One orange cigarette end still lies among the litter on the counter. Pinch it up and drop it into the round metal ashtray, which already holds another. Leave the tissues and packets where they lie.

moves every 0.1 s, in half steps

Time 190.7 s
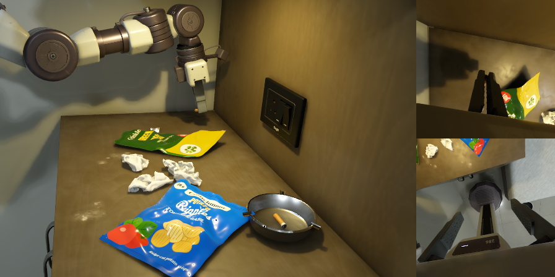C523 R428513354500600500530500405104e445435293 L500584480524597505521500402007e421542441

hold
hold
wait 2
Le502486515
hold
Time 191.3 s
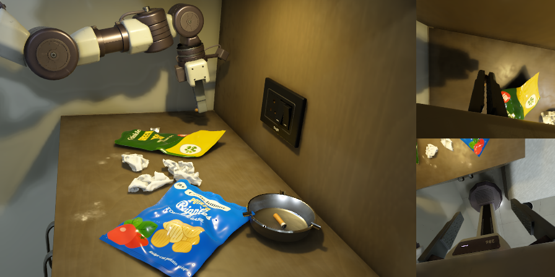C523 R428513354500600500530500405104e445435293 L501583480524597505521500402007e421541442

Le501478523
Le502474526
Le503468530
Le504466528
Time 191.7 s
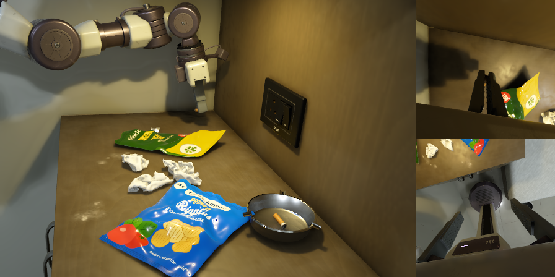C523 R428513354500600500530500405104e445435293 L501584480524597506521500402007e421538446

Le503460530
Le503458530
L498496493e504458526
L501492475498502499500e508474509
